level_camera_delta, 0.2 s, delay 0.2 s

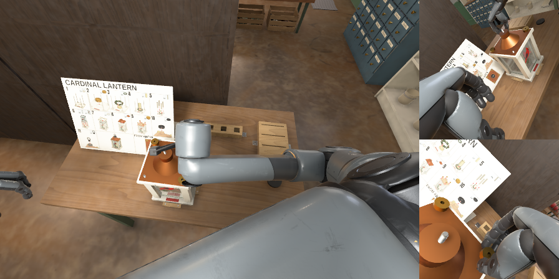R -65 530 320, -1 100 -1, -13 1 99, 15, tips 17 30 124, 25 61 124, 6 62 125, -14 43 56. L -434 427 110, 0 100 -1, -60 -1 -80, 45, tips 17 -16 123, 26 -77 125, 6 -77 125, -13 -40 66. Base. Head -23 57. Camera 1595, 0 84 54, 100 0 0

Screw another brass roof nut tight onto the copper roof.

R503494501500461499502t500499500i500501500m500501500r500500500 L501500501t500500500i501500500m500500500r500500500 B500500500
